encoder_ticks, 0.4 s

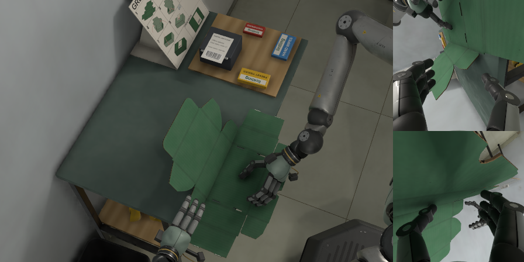R joints 74 36 -122 118 15 -36 0, 486 55 831, 55 66 -51, -64 73 25, 85, tips 0 -53 145, 23 50 146, 0 50 147, -23 50 147. L joints 74 52 -104 67 -16 62 30, 616 222 878, 8 -94 -34, 32 34 -88, 93, tips 0 56 145, 23 -56 146, 0 -55 147, -23 -55 147. Torso joints 700. Base. Camera 284 731 2371, 24 -45 -86, -92 -40 -5
2888,2456,655,3395,2221,1633,2049,85,0,-53,145,23,50,146,0,50,147,-23,50,147,2889,2639,869,2805,1864,2757,2385,93,0,56,145,23,-56,146,0,-55,147,-23,-55,147,700,0,0,2048

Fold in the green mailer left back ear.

2880,2454,654,3372,2205,1668,2083,96,0,-63,144,23,50,146,0,50,147,-23,50,147,2981,2645,772,2977,1867,2609,2335,95,0,57,145,23,-56,147,0,-56,147,-23,-55,147,699,0,0,2048
